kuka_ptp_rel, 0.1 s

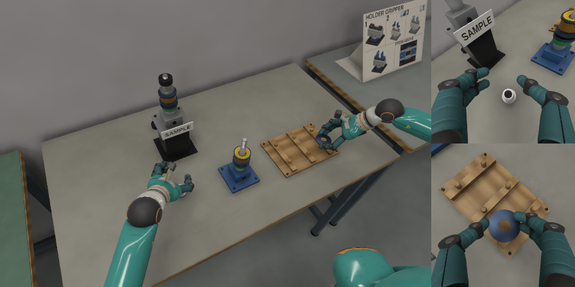R joints 44 73 -33 99 -97 62 -107, 537 -324 76, 43 31 -85, 71 -70 10, 44, tips 0 -32 145, 12 24 145, -12 35 147. L joints 47 61 -31 99 -105 45 -110, 602 209 128, 63 -53 -57, -74 -64 -21, 46, tips 0 32 145, 12 -31 146, -12 -31 147. Torso joints 484. Base. Camera 168 324 824, 54 -30 -78, -46 -89 3

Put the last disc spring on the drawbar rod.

R: PTP_REL {A1 2.47, A2 -1.92, A3 -0.20, A4 1.14, A5 -1.75, A6 2.50, A7 3.33}
R: GRIP(29.3)
L: GRIP(46.2)
